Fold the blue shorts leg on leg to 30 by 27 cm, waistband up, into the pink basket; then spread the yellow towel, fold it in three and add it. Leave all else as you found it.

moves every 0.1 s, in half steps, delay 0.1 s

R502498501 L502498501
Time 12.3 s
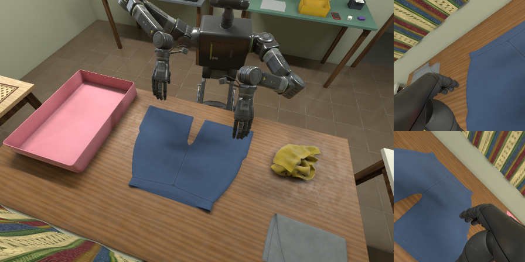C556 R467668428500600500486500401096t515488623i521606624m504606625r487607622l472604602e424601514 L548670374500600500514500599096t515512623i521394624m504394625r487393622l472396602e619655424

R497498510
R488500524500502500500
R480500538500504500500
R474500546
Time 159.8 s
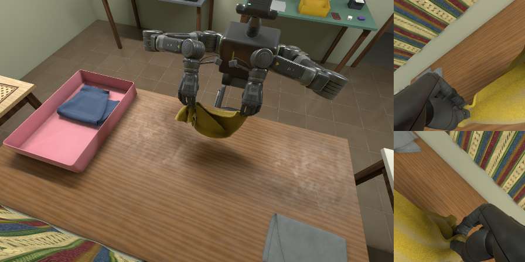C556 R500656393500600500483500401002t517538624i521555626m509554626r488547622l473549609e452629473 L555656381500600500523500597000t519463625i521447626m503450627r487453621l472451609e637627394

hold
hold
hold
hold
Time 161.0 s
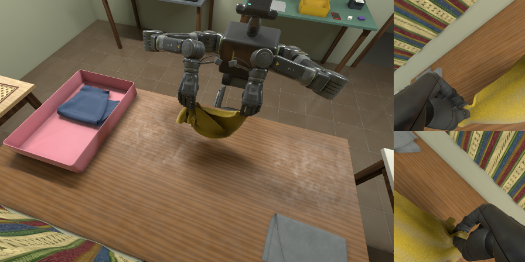C556 R500656393500600500483500401000t515548621i521561628m506565626r489558622l471563611e452629473 L555656381500600500523500597000t519463625i521447626m503450627r487453621l472451609e637627394

Rm498509499r500511500l502512499
Rr500513501l502513499
Rr499513501l501512498
Rr499512500
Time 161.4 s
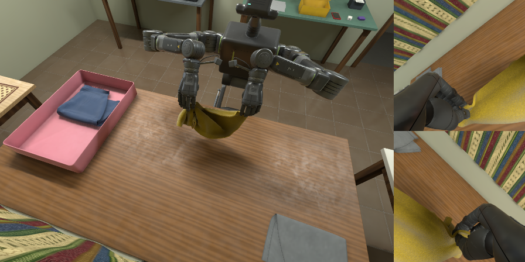C556 R500656393500600500483500401000t513553619i521560627m504574625r488573622l473579610e452629473 L555656381500600500523500597000t519463625i521447626m503450627r487453621l472451609e637627394

hold
hold
hold
hold
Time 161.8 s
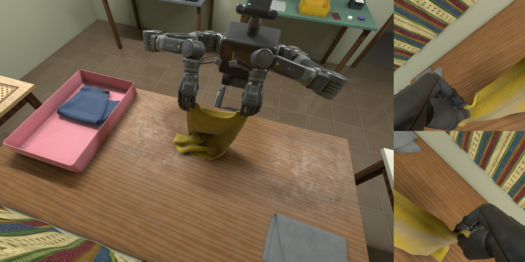C556 R500656393500600500483500401000t511556617i522559627m504574625r488580622l473583609e452629473 L555656381500600500523500597000t519463625i521447626m503450627r487453621l472451609e637627394

R503498503
hold
hold
hold
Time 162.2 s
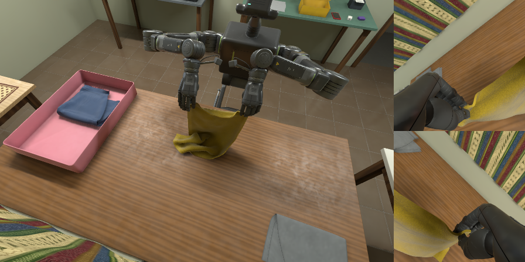C556 R500656393500600500483500401000t510557616i522558627m504574625r488580622l473583609e452629473 L555656381500600500523500597000t519463625i521447626m503450627r487453621l472451609e637627394

hold
hold
hold
hold
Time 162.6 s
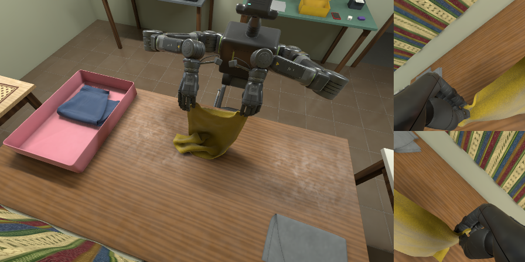C556 R500656393500600500483500401000t509558616i522556626m504575625r488580622l473583609e452629473 L555656381500600500523500597000t519463625i521447626m503450627r487453621l472451609e637627394

hold
hold
hold
hold
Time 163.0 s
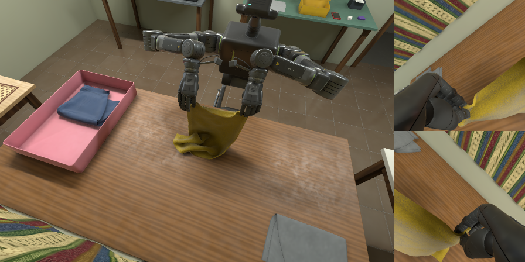C556 R500656393500600500483500401000t508559615i521553625m504575626r488580622l473583609e452629473 L555656381500600500523500597000t519463625i521447626m503450627r487453621l472451609e637627394

hold
hold
hold
hold
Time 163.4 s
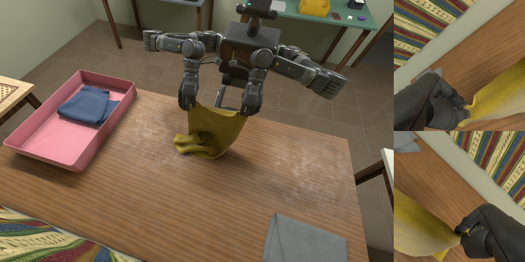C556 R500656393500600500483500401000t508560614i521552625m504575626r488580622l473583609e452629473 L555656381500600500523500597000t519463625i521447626m503450627r487453621l472451609e637627394

hold
hold
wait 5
Rm500488500
Rm500491502
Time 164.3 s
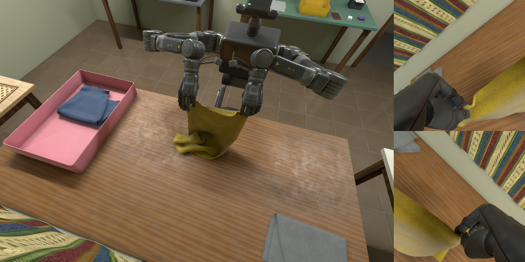C556 R500656393500600500483500401000t508560614i521551625m504575626r488580622l473583609e452629473 L555656381500600500523500597000t519463625i521447626m503450627r487453621l472451609e637627394

Rm500491502
Rm500488499
Rm500486498
Rm501485497
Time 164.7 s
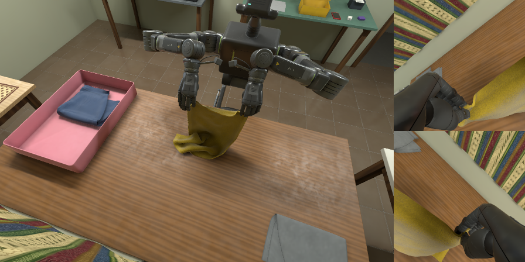C556 R500656393500600500483500401000t508560614i521551625m503569629r488580622l473583609e452629473 L555656381500600500523500597000t519463625i521447626m503450627r487453621l472451609e637627394

Rm501486496
hold
hold
R504486501 L503486500
R506474499499500502500 L505474497499502502500
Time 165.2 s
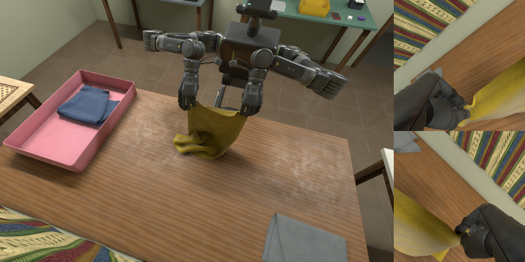C556 R500655393500600500483500401000t508560614i521551625m503567629r488580622l473583609e452629472 L555655381500600500523500597000t519463625i521447626m503450627r487453621l472451609e637627394

R507462498 L508464493497504500500
R507458498497500500500 L509460492497506500500
R507454498497500500500 L509454492497506500500
R508450499496500502500 L508450493497506500500
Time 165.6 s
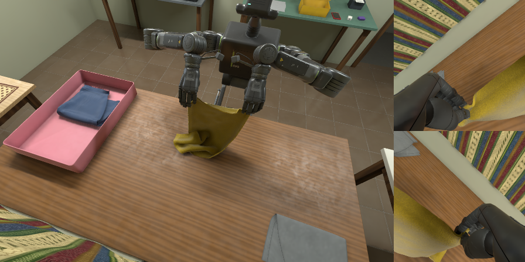C556 R501648392500600499483499401000t508560614i521551625m503567629r488580622l473583609e454626471 L556648379499600499527501596000t519463625i521447626m503450627r487453621l472451609e638624395

R508446499 L509448492497506500500
R508444499496500502500 L509444492496506502500
R508440499 L510442490496506502500
R508438499496500502500e517468495 L512438492494506501500
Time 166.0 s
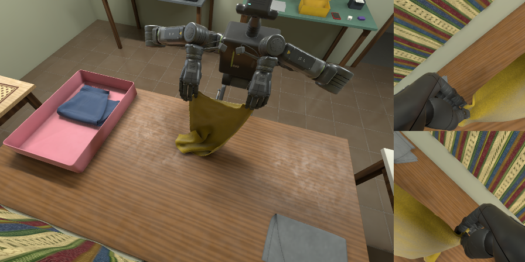C556 R503638391499600496483496402000t508560614i521551625m503567629r488580622l473583609e456621469 L557638377499600497530504595000t519462625i521447626m503450627r487453621l472451609e639620397

R507434501496500502500 L512436492494506501500
R507434501496500502500 L512434494496506502500e504470514
R509432502496500502500 L512432497496506502500
R510434500496500502500 L512432497494506501500
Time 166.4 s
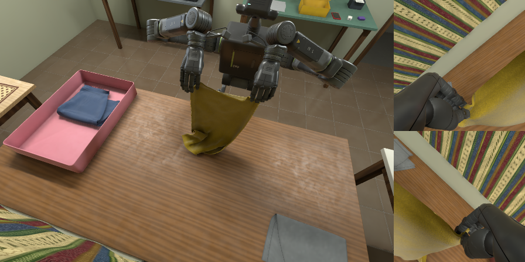C556 R504627391498600494483494402000t508560614i521551625m503567629r488580622l473583609e459616469 L559627376498600494534506594000t519462625i521447626m503450627r487453621l472451609e639616398

R509432502495500503500 L511432499494506501500
R509434502495500503500 L513434500494504501500
R507434503493500502500 L513434500494502501500
R508436506494500501500e522468502 L513436500494502501500
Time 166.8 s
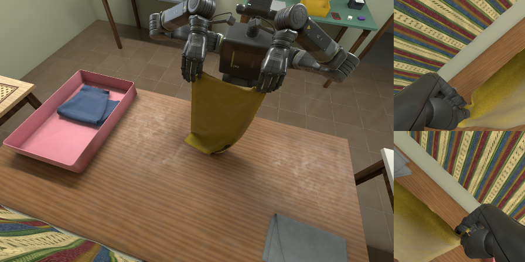C556 R506613391497599490483490402000t508560614i521551625m503567629r488580622l473583609e465609467 L561613375497599490537510592000t519462625i521447626m503450627r487453621l472451609e638609402

R506438505494500501500e520468503 L511438499493504502500
R508440506495500503500 L511442499
R506444505495500503500 L511444499494502501500
R507448508496500502500 L510450500494502501500
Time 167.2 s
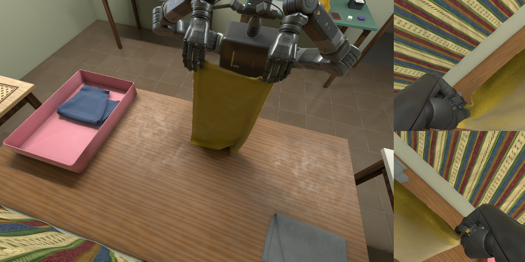C556 R507601391495599487483486402000t508560614i521551625m503567629r488580622l473583609e469603467 L563601374496599487539513591000t519462625i521447626m503450627r487453621l472451609e637604405

R503454505496500502500 L510452500494502501500
R505456507496500502500 L508456499496502502500
R502462507496500502500 L508460499
R502466507 L507468501497500500500
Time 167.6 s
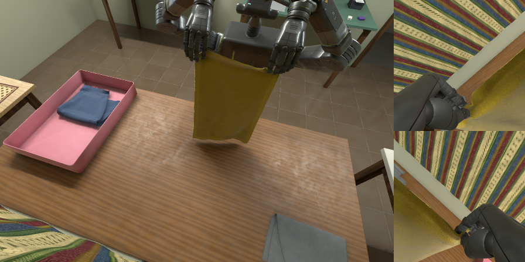C556 R508593392495599484484484403000t508560614i521551625m503567629r488580622l473583609e473599467 L564593374494599485540516590000t519462625i521447626m503450627r487453621l472451609e636601407

R501480506 L506480502
R500490503 L504490501
hold
hold
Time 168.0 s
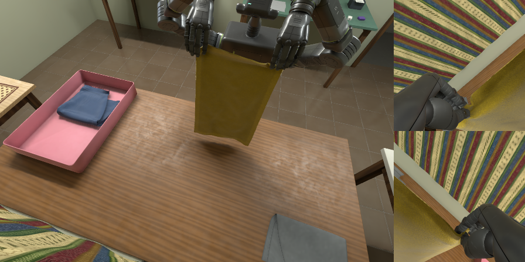C556 R508590392494599484484483403000t508560614i521551625m503567629r488580622l473583609e474598467 L564590374494599484540517590000t519462625i521447626m503450627r487453621l472451609e635599408

hold
hold
hold
hold
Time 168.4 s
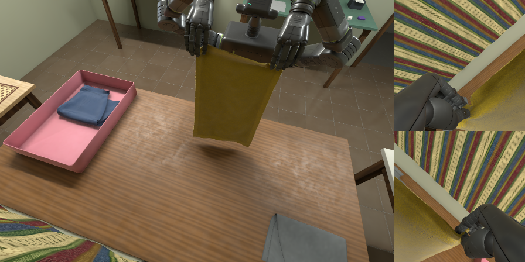C556 R508590392494599484484483403000t508560614i521551625m503567629r488580622l473583609e474598467 L564590374494599484540517590000t519462625i521447626m503450627r487453621l472451609e635599408

hold
hold
hold
hold
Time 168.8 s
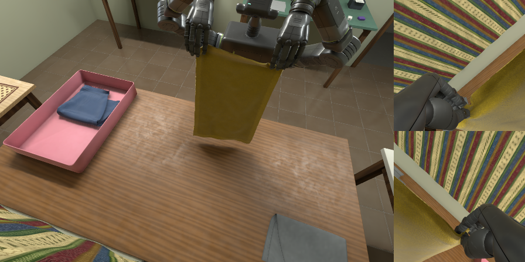C556 R508590392494599484484483403000t508560614i521551625m503567629r488580622l473583609e474598467 L564590374494599484540517590000t519462625i521447626m503450627r487453621l472451609e635599408

hold
hold
hold
hold
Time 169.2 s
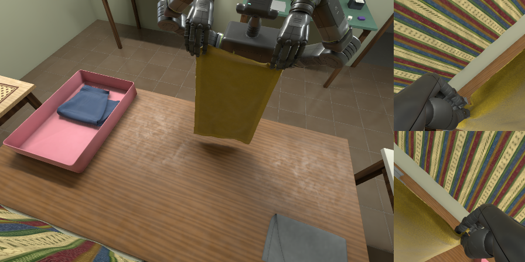C556 R508590392494599484484483403000t508560614i521551625m503567629r488580622l473583609e474598467 L564590374494599484540517590000t519462625i521447626m503450627r487453621l472451609e635599408

hold
hold
R500500510 L505500507e511494506
R502500517 L509500515e515490510
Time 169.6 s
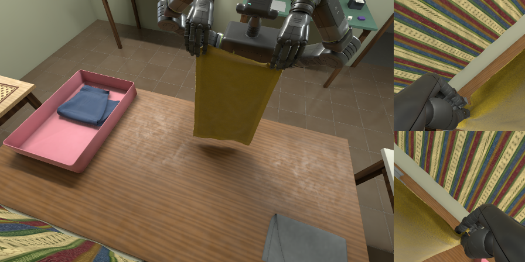C556 R508591392494599484484483403000t508560614i521551625m503567629r488581622l473583609e474598467 L564590374494599484540517590000t519462625i521447626m503450627r487453621l472451609e635599408

R506498525501500498500 L511500522501500498500e518488512
R506498528 L511500524e515490510
R506498528503500500500 L511500524504500498500e515490510
R507500526506500499500 L513500526e514488511
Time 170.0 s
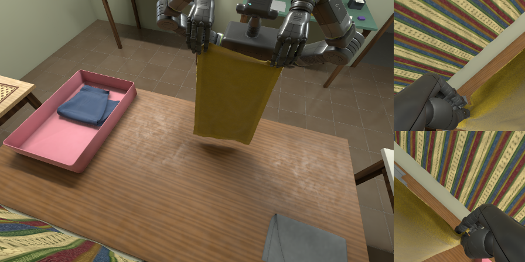C556 R510590397495599485484484403000t508560614i521551625m503567629r488581622l473583609e473598469 L565590379495599485540516590000t519462625i521447626m503450627r487453621l472451609e639597411

R509500527 L513500526504500498500e516490513
R509502530504500498500 L513502528504500498500e516490513
R508500532504500498500 L515500530504500498500e514492508
R508500535 L515502533504500498500e514494508
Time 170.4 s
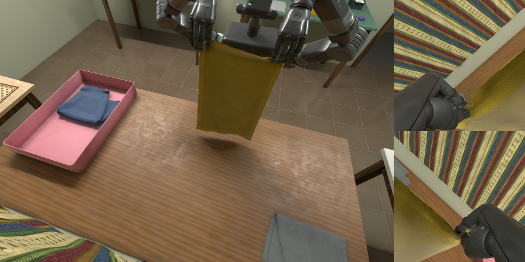C556 R512591402496599488483487402000t508560614i521551625m503567629r488581622l473583609e472597471 L567591384496599488540513591000t519462625i521447626m503450627r487453621l472451609e641595413

R508500535506500499500 L514502534504500498500e516490513
R510502536e495494516 L514504534504500498500e519486518
R510500536506500499500e496488525 L514500534504500498500e517486517
R510502539e495486532 L515502535505500497500
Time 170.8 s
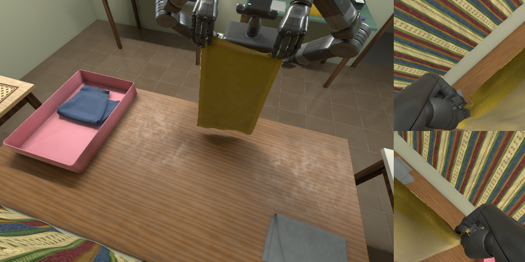C556 R514591409497599490483490402000t508560614i521551625m503567629r488581622l473583609e471596474 L569591390496599490541510591000t519462625i521447626m503450627r487453621l472451609e645592416

R510502539506500499500e494490526 L517504537505500497500
R510504539505500497500e495494519 L517504537505500497500
R512504540507500498500 L516504538504498498500
R510506542 L516506541506498499500
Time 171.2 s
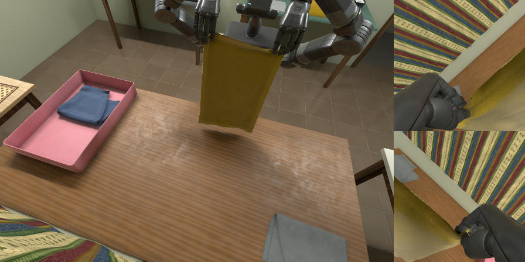C556 R516592416498600494483493402000t508560614i521551625m503567629r488581622l473583609e471594478 L572592398498600493541507591000t519462625i521447626m503450627r487453621l472451609e646592417

R512504546506500499500 L518506545504500498500
R514508550 L520508549505500497500
R516512554505500497500 L521512550505500497500
R514514552505500497500 L520514549507500498500e518496509
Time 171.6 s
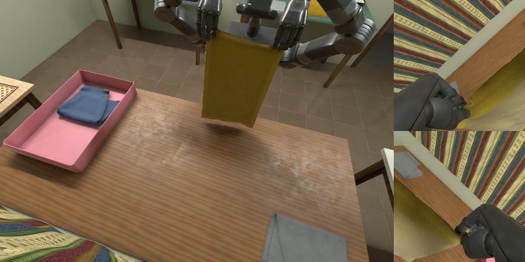C556 R519593425499600496483496402000t508560614i521551625m503567629r488581622l473583609e469594481 L575593406499600497541504591000t519462625i521447626m503450627r487453621l472451609e649591418

R511518544507500498500 L516518541e523494516
R509520533506500499500 L513520531504500498500e525492520
R505526517 L509528515504500498500e519500508
R497530500 L504532498e514508496
